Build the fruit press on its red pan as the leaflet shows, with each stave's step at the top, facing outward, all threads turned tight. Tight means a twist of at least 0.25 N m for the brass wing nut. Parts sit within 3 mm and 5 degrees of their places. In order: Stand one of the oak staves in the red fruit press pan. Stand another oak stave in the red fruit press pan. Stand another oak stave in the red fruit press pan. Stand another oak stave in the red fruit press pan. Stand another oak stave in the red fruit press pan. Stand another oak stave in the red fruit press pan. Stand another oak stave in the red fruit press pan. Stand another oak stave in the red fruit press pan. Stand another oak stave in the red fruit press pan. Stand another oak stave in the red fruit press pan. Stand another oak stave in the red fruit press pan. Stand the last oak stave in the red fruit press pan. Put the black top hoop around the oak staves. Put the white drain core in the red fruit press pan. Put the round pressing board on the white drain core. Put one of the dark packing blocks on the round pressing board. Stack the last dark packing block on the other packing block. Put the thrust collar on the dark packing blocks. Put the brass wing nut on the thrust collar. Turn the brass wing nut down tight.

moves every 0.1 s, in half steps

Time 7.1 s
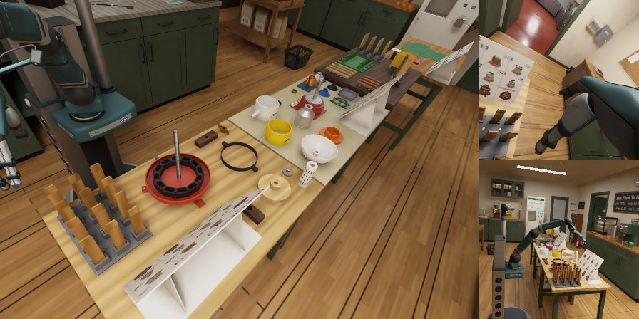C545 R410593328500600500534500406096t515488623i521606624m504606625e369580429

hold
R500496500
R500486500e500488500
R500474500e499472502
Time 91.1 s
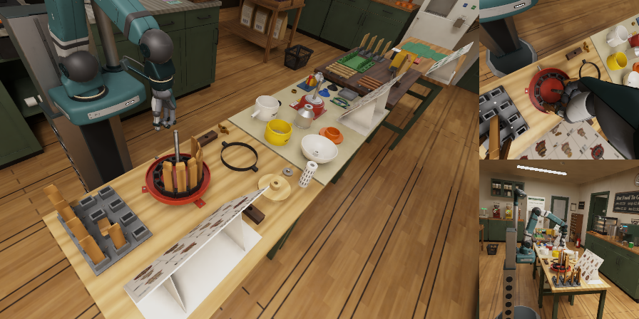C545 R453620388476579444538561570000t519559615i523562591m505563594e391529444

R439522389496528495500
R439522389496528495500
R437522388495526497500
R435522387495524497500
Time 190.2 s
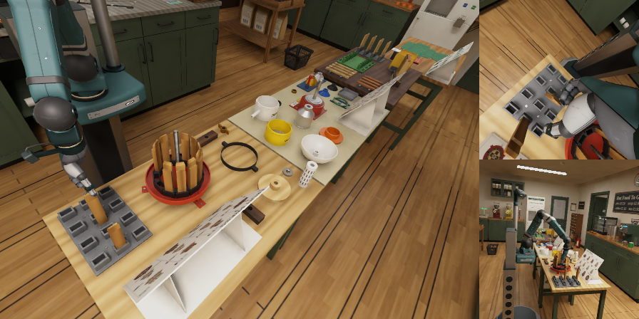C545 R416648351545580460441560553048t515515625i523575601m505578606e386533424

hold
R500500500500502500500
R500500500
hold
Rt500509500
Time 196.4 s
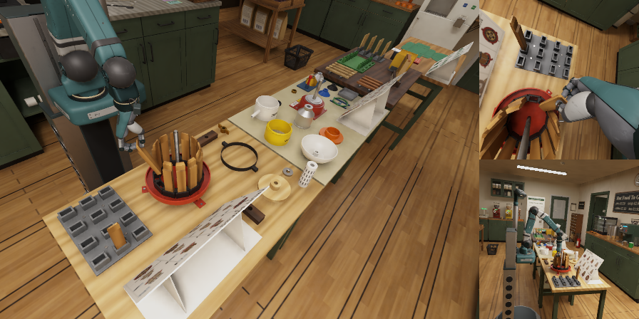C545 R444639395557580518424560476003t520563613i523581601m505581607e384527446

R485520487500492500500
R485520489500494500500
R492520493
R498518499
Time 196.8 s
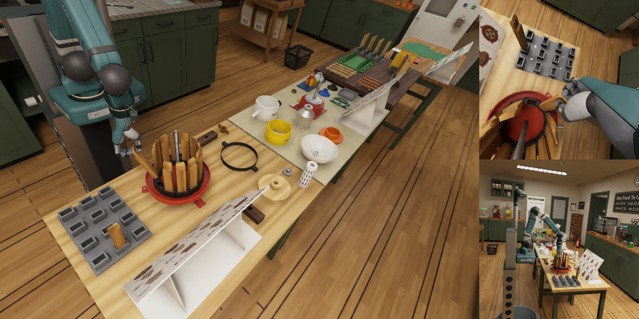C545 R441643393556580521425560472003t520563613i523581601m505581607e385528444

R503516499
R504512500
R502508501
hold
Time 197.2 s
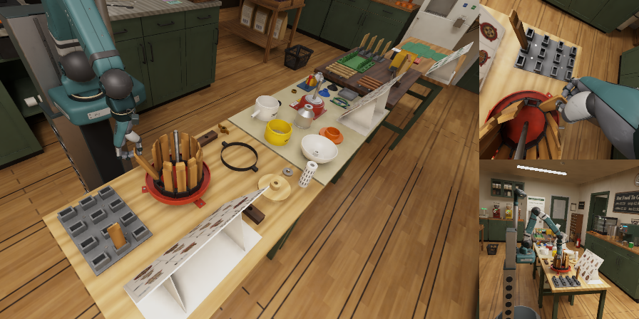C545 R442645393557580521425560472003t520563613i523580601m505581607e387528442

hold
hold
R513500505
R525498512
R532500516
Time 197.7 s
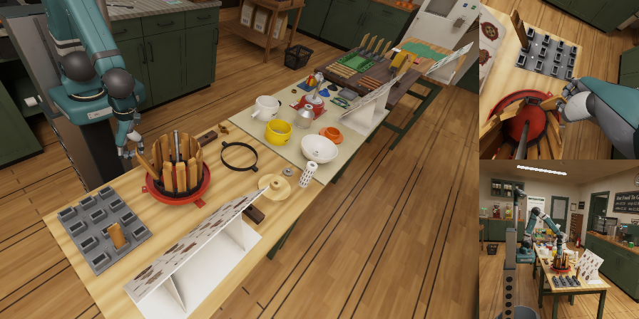C545 R444645394557580521425560472003t520563613i523580601m505581607e387528442

R532502516
R529504514500498500500
R529508514
R527514513
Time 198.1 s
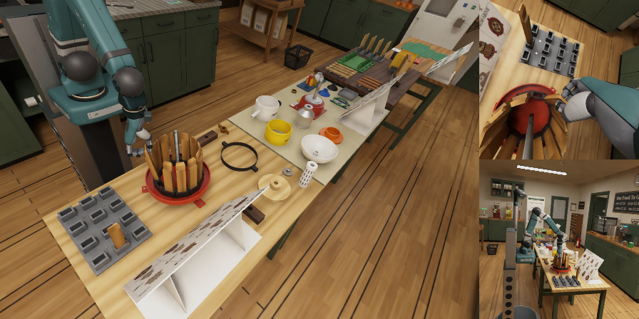C545 R449645396556580521425560472003t520563613i523580600m505582606e390529442

R525520512
R520522509t500500499
R513518505t500499500
R507510504t499499500
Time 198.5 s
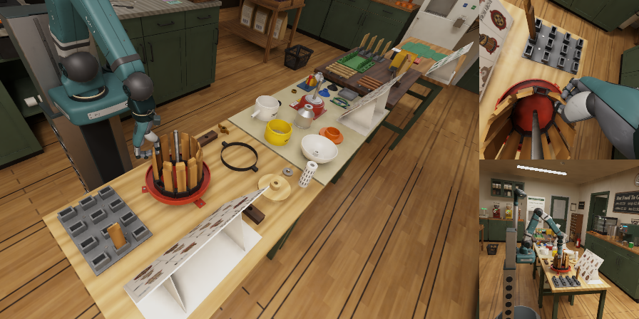C545 R454649399556580521425560472004t520560615i523577601m505580606e394530440

Rt499503498
Rt500506496
Rt500509494
Rt499493504m500499500
Rt498488507
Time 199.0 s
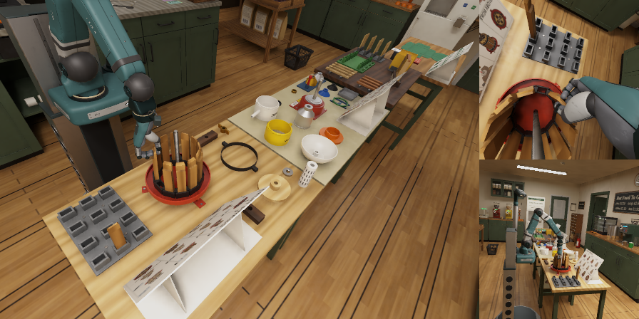C545 R454649399556580521425560472004t519559615i523576601m505580606e394530440

Rt497483508
Rt499494503i500501500m500501500
Rt501503498i500501500m500501500
Rt501507497m500500501
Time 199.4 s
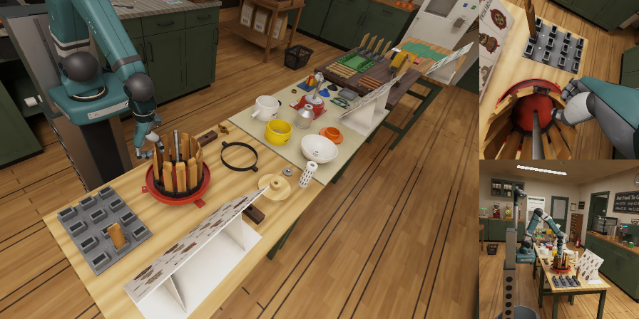C545 R454649399556580521425560472016t517548621i523577601m505580606e394530440

R500502500t501506497i500499500m500499500
Ri500499500m500499500
hold
hold
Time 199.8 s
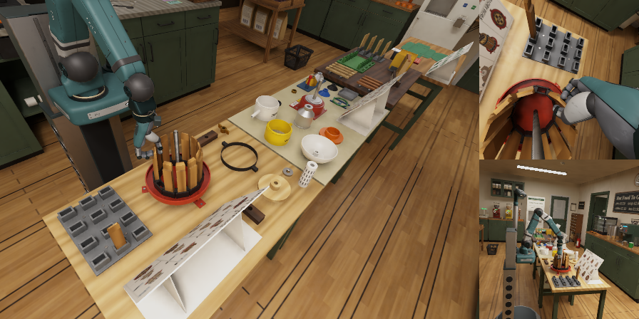C545 R454650399556580521425560472010t519553618i523576601m505580606e394530440

R500478500
R501452498
R500418496500502500500
R499400486500508500500
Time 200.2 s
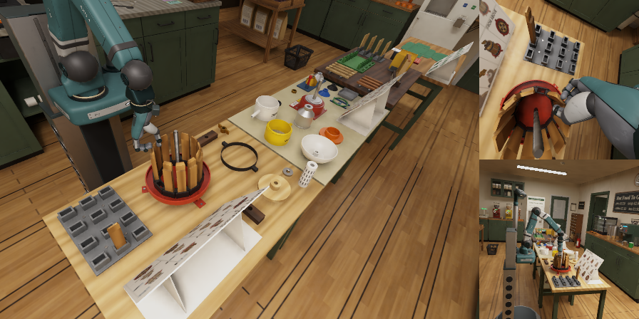C545 R454638398557580520425560473009t519554618i523576601m505579606e389529444

R493406455500524500500
R487430421500540500500t500501500
R483474392502552501500
R481514379502556501500
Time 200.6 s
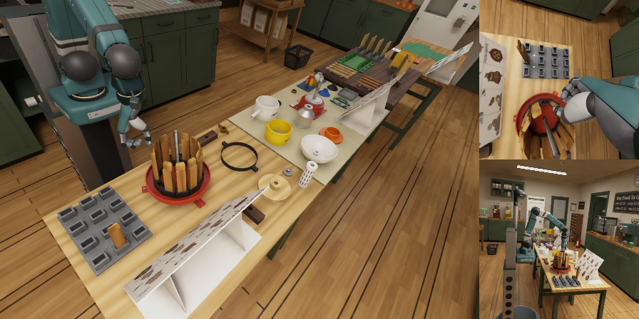C545 R451627381560580504420560495009t519554618i523576601m505579606e387528443

R479538375500558500500
R479544375498558499500
R477546379498556499500
R476546376500554500500
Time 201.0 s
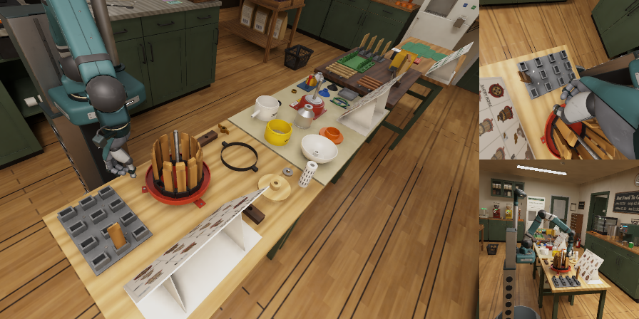C545 R447635355557580481424560526008t519554618i523576601m505579606e394534428

R476546376500552500500
R476546381498550499500
R478546396498544499500
R483548417498536499500
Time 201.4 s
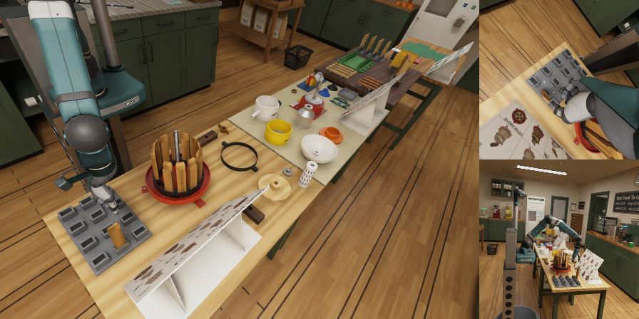C545 R442644332547580464436559549008t519554618i523576601m505579606e399544411

R489556450498522499500
R496562479
R499556497
R500544500
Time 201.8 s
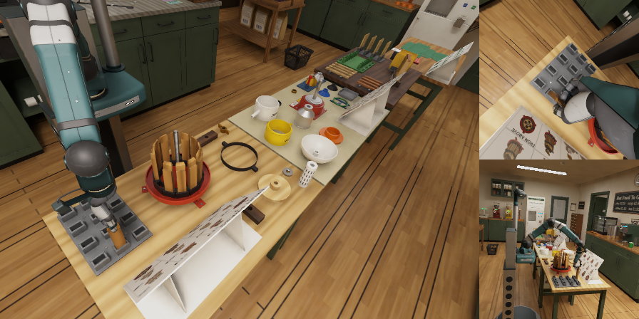C545 R441655327545580460440560553008t519555618i523576601m505579606e401551403

R500526500
hold
hold
hold
Rt502510493
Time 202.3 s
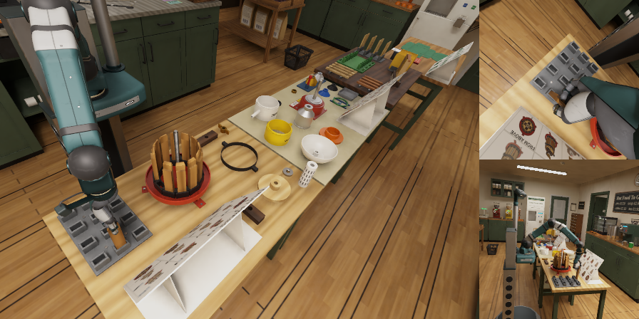C545 R441658327545580460440560553008t519555618i523576601m505579606e402552402

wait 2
Rt502510492
Rt503514488
Rt503517485
Rt503519484
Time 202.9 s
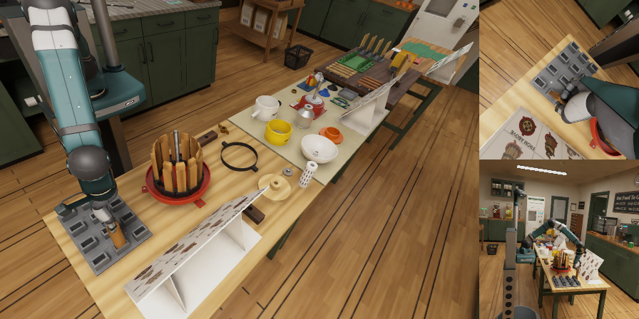C545 R441658327545580460440560553004t520561613i523578600m505581606e402552402

Rt503518486
Rt503517486
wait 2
R500480500
R500456500
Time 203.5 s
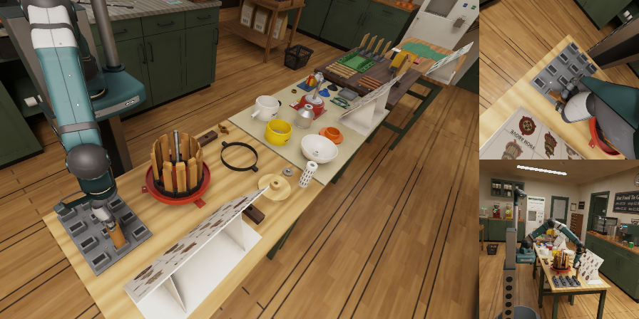C545 R441655327545580460440560553004t520562613i523579600m505582606e402551403

R500434504498496499500
R498430515500488500500
R498448545500464500500
R497472574500436500500t504514488
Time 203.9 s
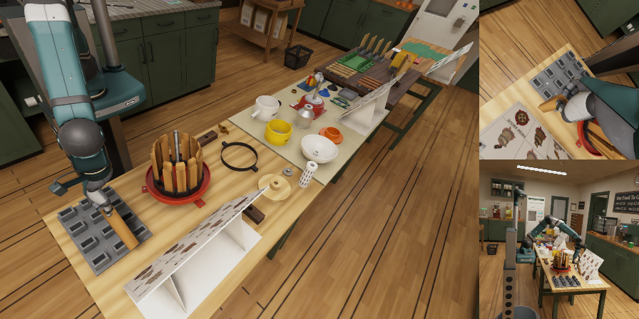C545 R440643333551580469432560542003t520564612i523581601m504583607e399545409

R496486597500416500500i500494499
R498486605500406500500
R504486606502400501500
R511486607502398501500
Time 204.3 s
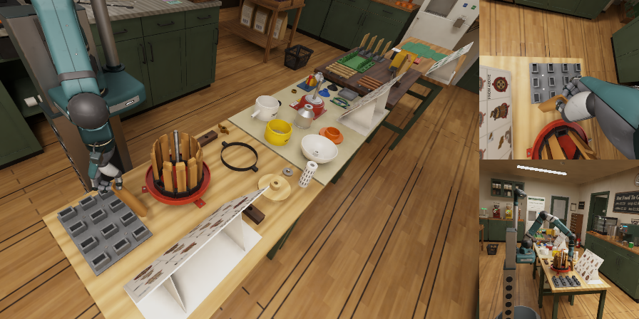C545 R441641356560580507421560490003t521564612i523581601m505582607e394536422

R514488605502398501500t504513489
R517488599500400500500
R516490581500418500500
R513492558502440501500
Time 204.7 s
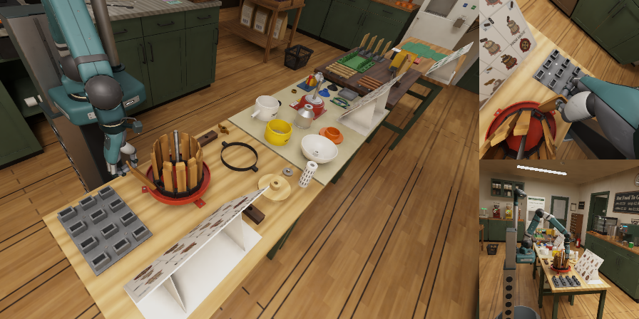C545 R444639376544580541442560445003t521564612i523581601m505582607e391531432

R508496530502468501500
hold
hold
hold
R499500497500500500500
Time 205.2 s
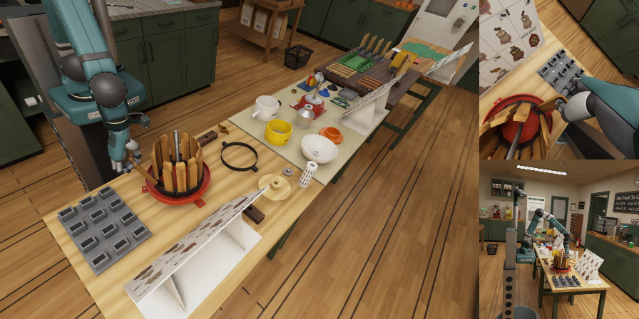C545 R445638379540580545447560440003t521564612i523581601m505582607e391531434

R501502498
R508508502
R517516507500498500500
R518520508
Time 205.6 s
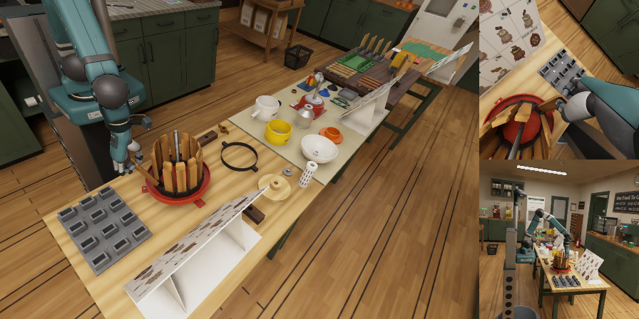C545 R446640379539580545448560440003t521564612i523581601m505582607e392531433

R518522508500498500500
R512520507
R506518506
R502516504
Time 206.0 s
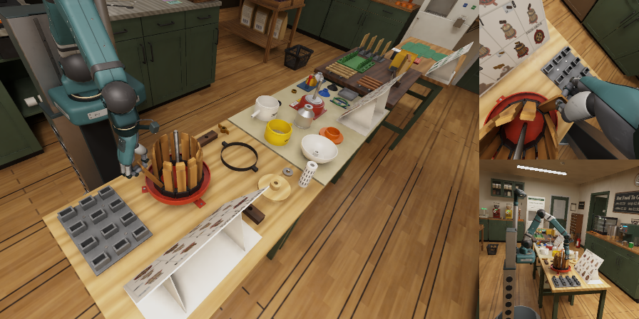C545 R449644381539580546448560439003t521564612i523581601m505582607e394533431

R503514502
hold
hold
R499500502
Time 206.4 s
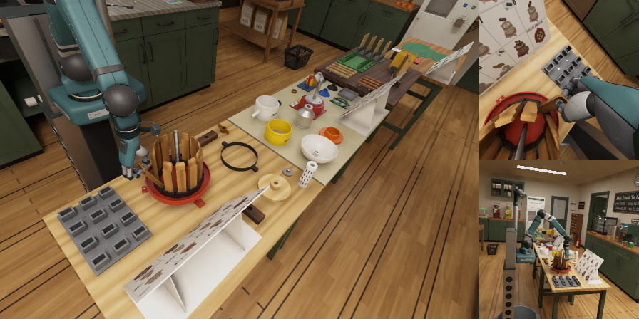C545 R449646381539580546448560439003t521564612i523581601m505582607e395533431

hold
hold
hold
R507498511
R515496522500498500500
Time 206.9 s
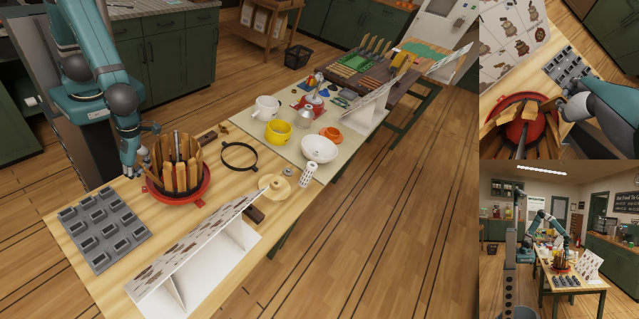C545 R450645382539580546448560439003t521564612i523581601m505582607e395533431

R520496530
R521498532
R522502531
R518506529
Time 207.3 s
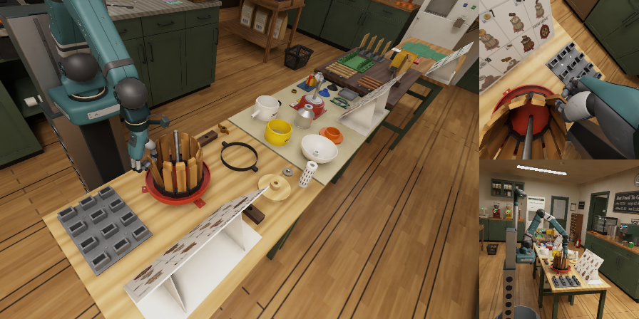C545 R454645388539580546449560439003t521563613i523580600m505582606e396532434

R517512526t503514488
R517518523t502514488
R514522520
R508520514
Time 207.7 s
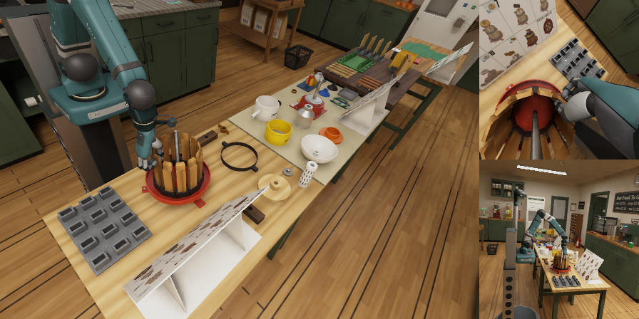C545 R457648392539580546449560439004t521563613i523579600m505582606e398533434

R505512507t501515488
hold
hold
hold
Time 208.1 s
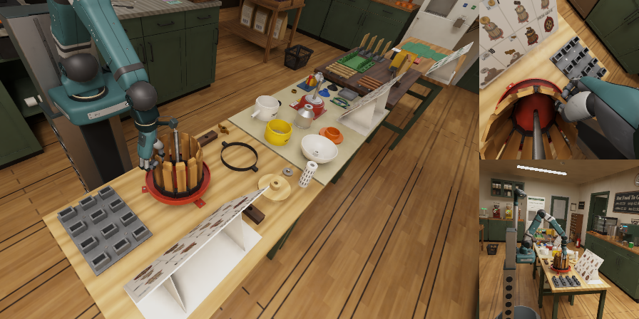C545 R458649393539580546449560439004t521562613i523579600m504582606e399533434

Rt498491505i500499500m500499500
Rt497486508
Rt496482509
Rt498493504i500501500m500501500
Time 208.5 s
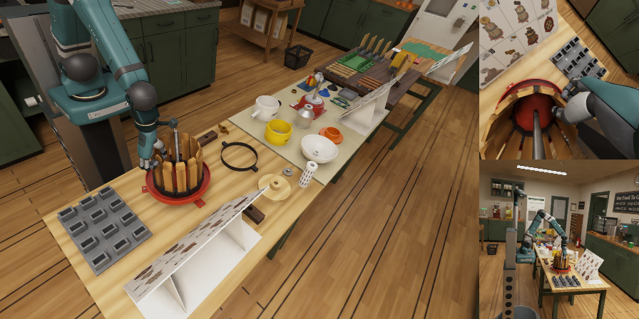C545 R458649393539580546449560439017t518548621i523578600m504582606e399533434

Rt501504498
Rt502509496
Rt501507496
hold
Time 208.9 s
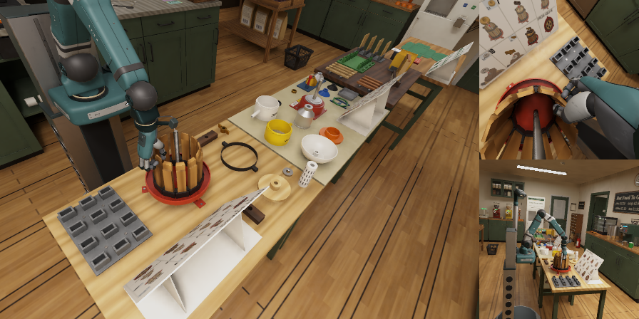C545 R458649393539580546449560439010t519556618i523579600m504583606e399533434

hold
R500474500
R500444500
R500410500
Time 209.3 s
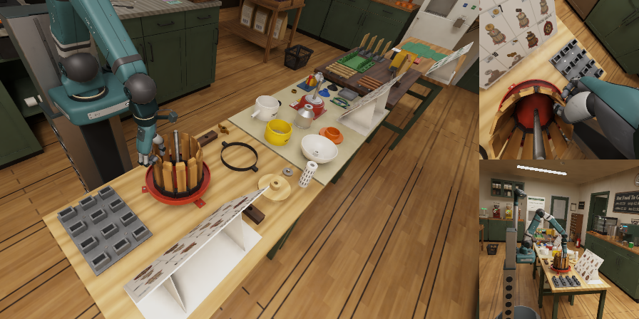C545 R458642393539580546449560439010t519556617i523579600m504583606e396532436

R501388503500498500500
R509376505500488500500
R521382512502470501500
R548414529502434501500
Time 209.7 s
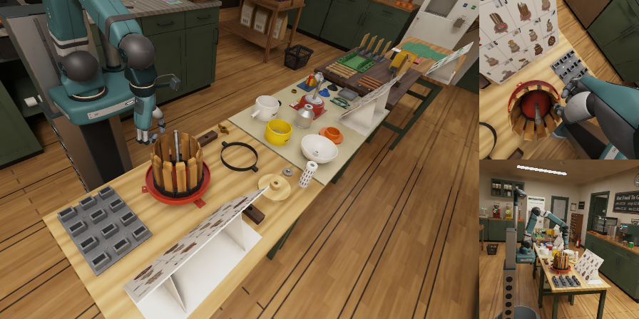C545 R459621395535580549454560434010t519556617i523579600m504583606e388528443

R571448545502402501500
R573478546500402500500
R555494536500424500500
R529500521500456500500
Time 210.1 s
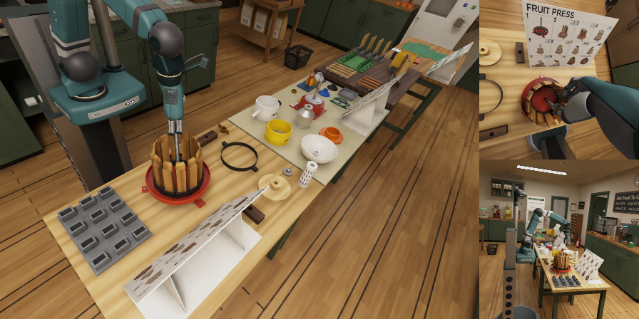C545 R471613403500580560500560420010t519556617i523579600m504583606e395530442

hold
hold
hold
R500500500t500498501i500500503
Rt498485507i499505514m500502505
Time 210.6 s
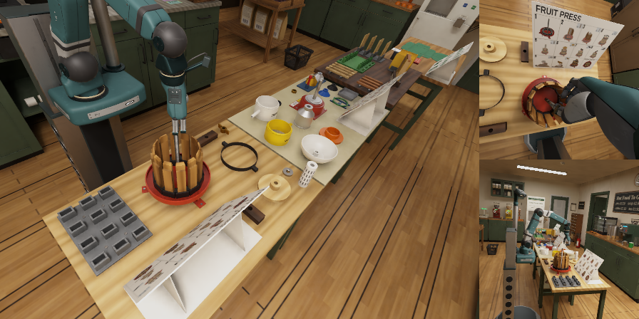C545 R472614404495580560506560420011t519555618i523580603m504583606e396531442

Rt497461510i499519521m500510512
Rt497448507i499524518m500516515
Rt498450500i499518508m500516512
Rt499465496i499506503m500513507
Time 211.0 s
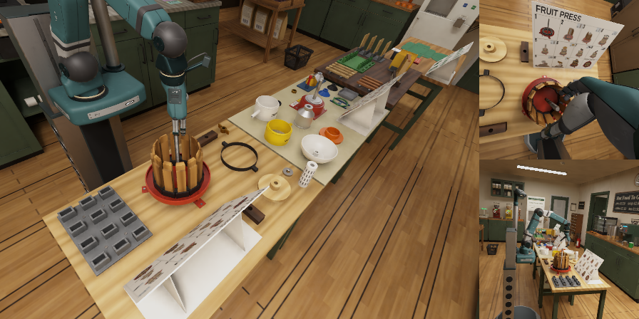C545 R472614404496580560506560420088t515500626i522605623m504601623e396531442

hold
Ri500500501
hold
hold
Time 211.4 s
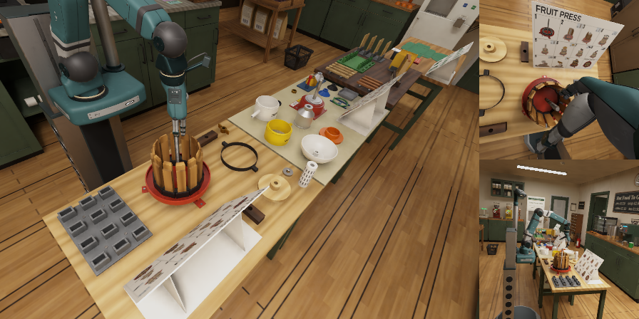C545 R472614404496580560506560420096t515488623i521604625m504606625e396531442

R516514509498490499500t500511501i500490501m500488500
R535530520498478496500i500488500
R558550535496464495500t500514501i500488500m500488500
R576564545497456494500t500512500i500490499m500488500
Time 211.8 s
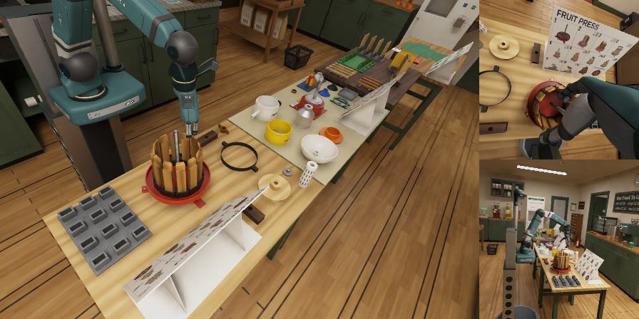C545 R480621409487581557522559422076t515501624i521591625m504593625e401532441

R585574553495450493500t500512500i500488500m500488500
R589576555493448492500t500512500i500488500m500488500
R589578555493448492500t500511500i500487500m500488500
R589576555493450492500t500510500i500488500m500488500
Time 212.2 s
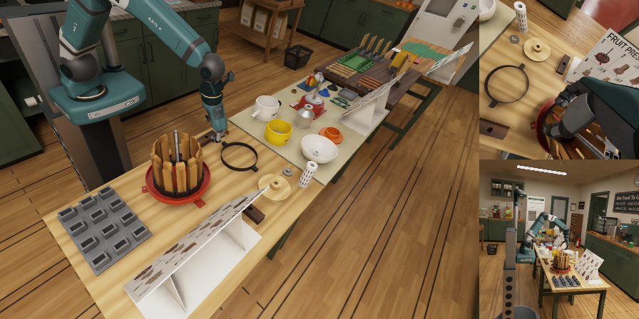C545 R495634418473583548548555432049t515514625i521577625m504579625e416539440

R590578556494452490500t500509500i500488500m500488500
R589578557494452490500t500509500i500495500m500490500
R588578556493452489500t500509500i500495500m500495500
R589578555493454489500t500504500m500497500
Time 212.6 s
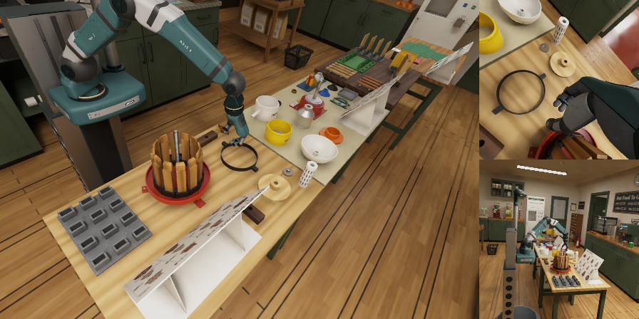C545 R513650429463587533572549450027t515525625i521567625m504566625e432551442

R589578555493456489500i500499500m500499500
R588578556492456491500t500504499i500497499m500497499
R588578556492456491500t500501500i500499500m499500500
R588576556492456491500t500505499i500497500m500499500
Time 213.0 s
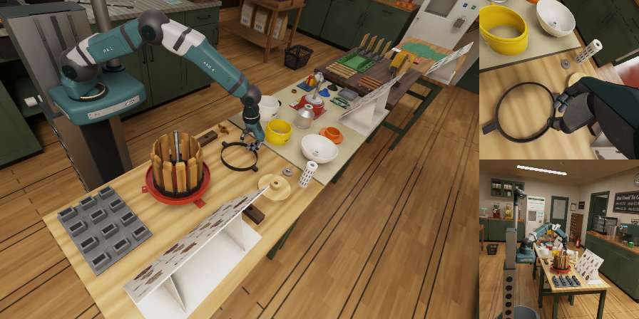C545 R533668440460591514588542477021t515529624i521564625m504564625e446568446

R587576554493458489500t501508498i500495499m500498499
R580572550493462489500t500500501i500501500m501500500
R562558540493470492500t500497501
R543540529495478493500m500502501
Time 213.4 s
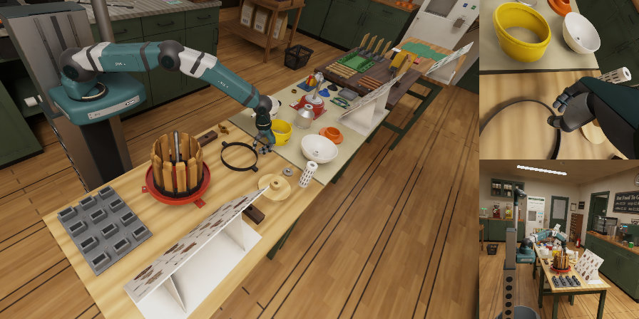C545 R547682449463593500593537497019t515530625i521564625m505564625e456590451

R522520515
R509506505499496497500
R502498501
hold
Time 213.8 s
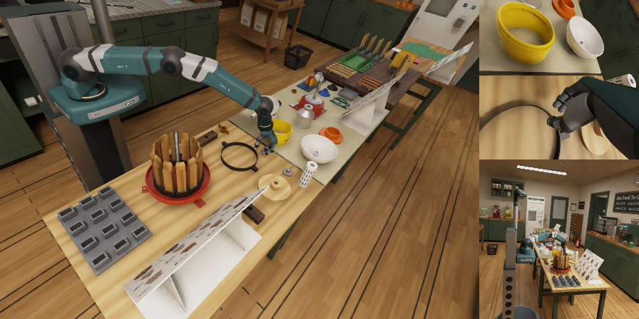C545 R549683450465594498594535500021t515529625i521564625m504565625e457595452

hold
hold
R500514500
R502530501500502500500
R501540503
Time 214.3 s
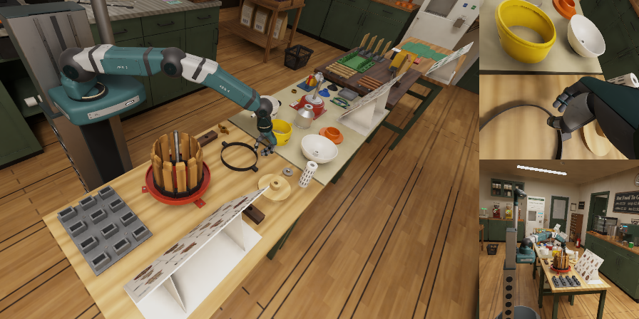C545 R549685450465594498594535500021t515529625i521564625m504565625e458597452

R501542503
R500538500
R498532499
R500518500
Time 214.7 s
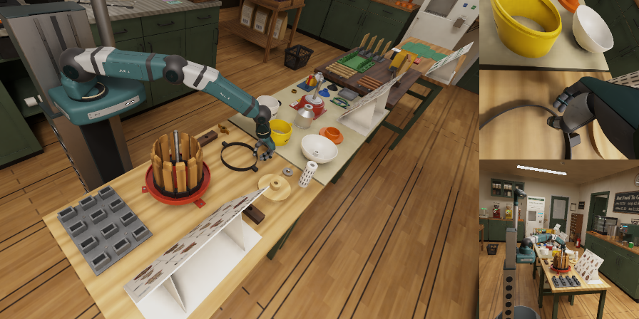C545 R549694450465593499594535499021t515529625i521564625m504565625e458602452

R500506500
hold
hold
R498502499t500506500i500496500m500495500
R498504499
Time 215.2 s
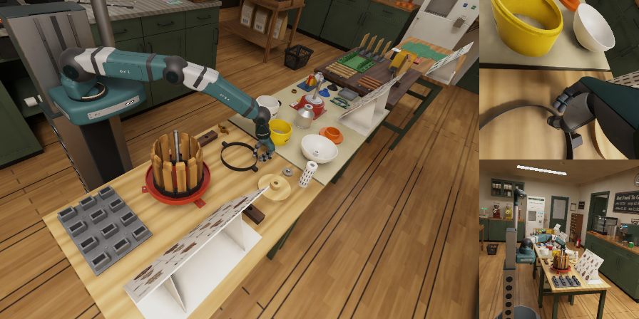C545 R549695450465594499594535499016t515532625i521562625m504563626e458603452

Rt500506500i500496500m500495500
R500504500t500505500i500496501m500495500
R500504500t500505500m500495500
Rt500505500i500496500m500494500
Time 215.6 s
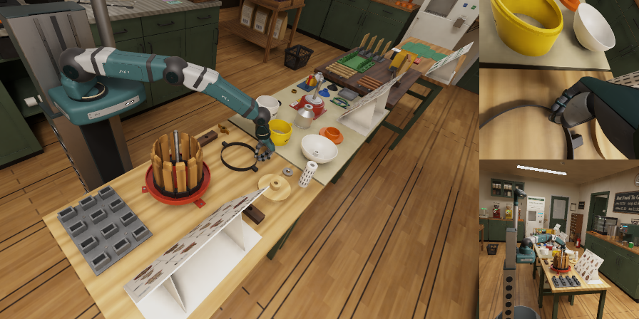C545 R549695450465594499594535499004t515537625i521556626m504556626e458603452

Rt500502500i500494500m500494500
R498504499t500502499i500497500m500499499
Rt501513495i500494497m500497497
Rt502524490i499489494m500494496
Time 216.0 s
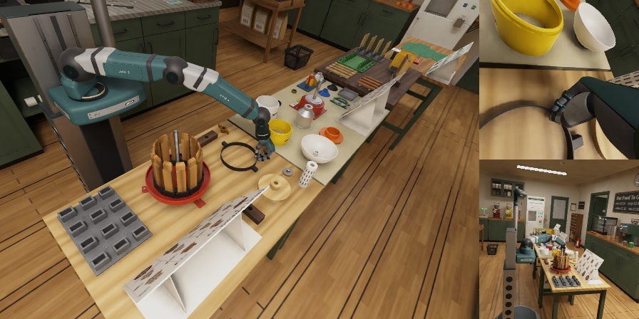C545 R549695450465594499594535499000t515538624i521553625m504554625e458603452

Rt503530486i499484492m500492496
R500502500
Rt504528487m501492496
hold
